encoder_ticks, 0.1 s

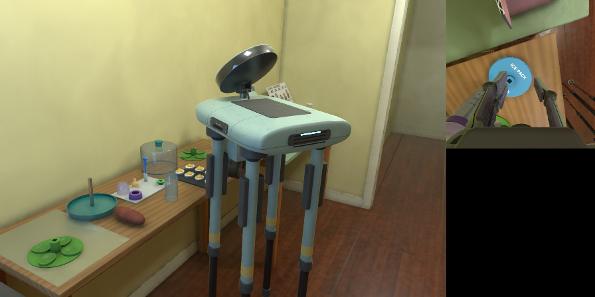R joints 59 105 -86 41 -83 104 -120, 761 -408 119, 0 0 -100, -97 -24 0, 52. Torso joints 616. Base. Camera -1044 748 755, 83 -46 -33, -48 -88 3
2716,3246,1072,2519,1103,3232,684,52,616,0,0,2048

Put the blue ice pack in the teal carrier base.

2700,3235,1073,2559,1109,3221,774,52,616,0,0,2048
